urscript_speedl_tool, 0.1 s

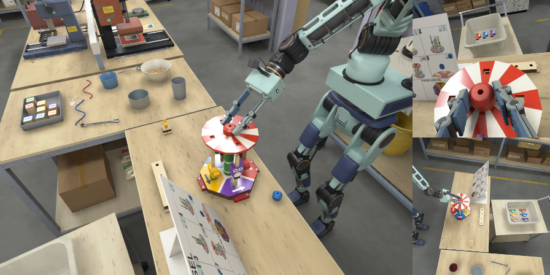R 63 503 594, -64 61 -47, -59 0 81, 40. Base. Camera 743, -2 68 73, 100 3 0

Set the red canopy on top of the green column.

speedl(in_tool([-0.009, 0.000, 0.009, 0.00, 0.00, 0.00]), a=5)
rq_move(204)
set_base([0.000, 0.000, 0.00])
